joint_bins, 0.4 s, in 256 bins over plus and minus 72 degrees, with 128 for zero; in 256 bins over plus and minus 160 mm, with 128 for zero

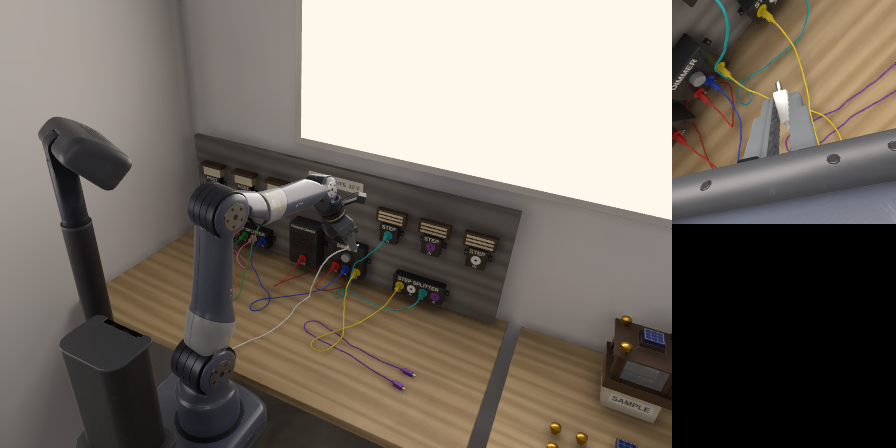R joints 10 17 80 -12 58 27, 550 -128 290, 40 -26 -88, -54 -84 0, 12. Torso joints 425. Base. Camera -566 -613 1037, 79 38 -49, 45 -89 4

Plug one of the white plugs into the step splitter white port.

151 150 106 158 125 64 1 128 128 128 128
